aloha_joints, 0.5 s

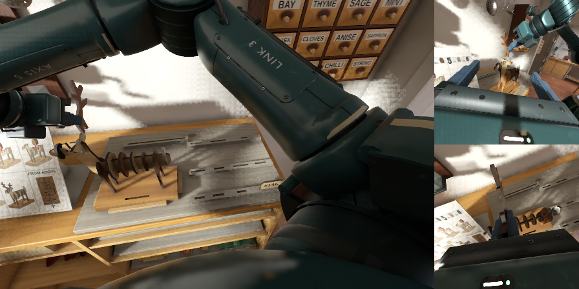R joints 114 -1 -108 80 -103 98 115, 546 -19 303, 55 -45 -71, -63 -78 1, 6. L joints 37 31 -6 72 -56 86 -72, 539 213 279, 12 -99 10, -99 -12 1, 110. Torso joints 429. Base. Head -40 44. Camera 93 -53 541, 56 -46 -69, -64 -77 0
[0.640, 0.534, -0.099, 1.255, -0.972, 1.505, -1.253, 1.00, 1.988, -0.018, -1.881, 1.396, -1.806, 1.702, 2.006, 0.05, 0.429, 0.000, 0.000, 0.000, -0.694, 0.761]

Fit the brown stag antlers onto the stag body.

[0.640, 0.534, -0.099, 1.255, -0.972, 1.505, -1.253, 1.00, 1.965, -0.086, -1.880, 1.352, -1.850, 1.608, 1.919, 0.00, 0.429, 0.000, 0.000, 0.000, -0.693, 0.761]
